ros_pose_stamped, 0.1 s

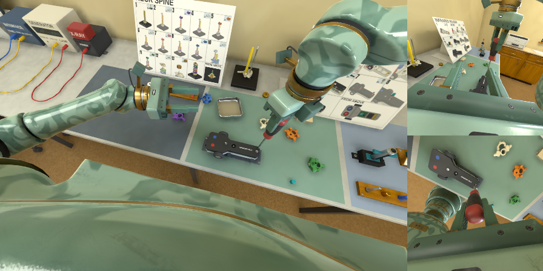R 367 -113 1019, -3 -2 -100, 67 -74 0, 28. L 394 114 1013, 27 -96 -7, -96 -27 -2, 50. Base. Camera 124 16 1362, 43 11 -90, 25 -97 0
right_pose: {position: {x: 0.3670, y: -0.1128, z: 1.0191}, orientation: {x: 0.932, y: 0.362, z: -0.016, w: 0.006}}
right_gripper: {position: 0.0285}
left_pose: {position: {x: 0.3944, y: 0.1142, z: 1.0130}, orientation: {x: 0.580, y: -0.449, z: 0.545, w: 0.406}}
left_gripper: {position: 0.0501}
base: {forward: 0.0000, left: 0.0000, turn_left: 0.000}

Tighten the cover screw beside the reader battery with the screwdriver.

right_pose: {position: {x: 0.3671, y: -0.1135, z: 1.0197}, orientation: {x: 0.928, y: 0.372, z: -0.015, w: 0.006}}
right_gripper: {position: 0.0001}
left_pose: {position: {x: 0.3944, y: 0.1139, z: 1.0131}, orientation: {x: 0.579, y: -0.450, z: 0.545, w: 0.406}}
